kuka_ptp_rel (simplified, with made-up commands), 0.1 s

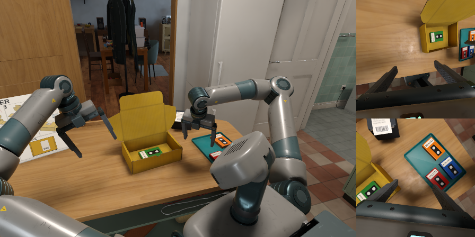R joints 129 37 -105 118 -73 96 -50, 520 -212 1021, 19 -25 -95, -81 -58 -1, 120. L joints 116 47 -83 91 -56 100 -131, 570 231 1110, -2 -34 -94, -8 -94 34, 128. Torso joints 543. Base. Camera -177 358 1631, 73 -47 -49, -52 -85 5

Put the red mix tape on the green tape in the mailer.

R: PTP_REL {A1 1.04, A2 2.40, A3 -1.76, A4 1.16, A5 1.40, A6 1.10, A7 6.88}
L: PTP_REL {A1 0.04, A2 -0.03, A3 0.01, A4 -0.06, A5 0.02, A6 0.04, A7 0.00}
